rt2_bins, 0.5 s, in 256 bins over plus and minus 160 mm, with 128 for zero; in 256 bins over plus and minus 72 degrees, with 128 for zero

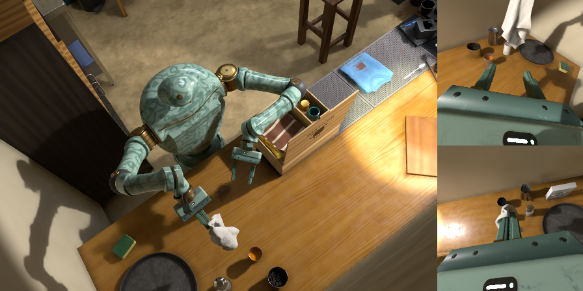R 646 -239 468, 67 2 -74, 1 -100 -1, 2. L 528 -24 277, 53 -75 -40, -82 -57 -1, 59. Base. Camera 1007 -249 1650, -43 16 -89, 60 79 -15

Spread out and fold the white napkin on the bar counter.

0 92 153 105 128 131 128 255 110 155 138 135 133 128 138 128 128 128
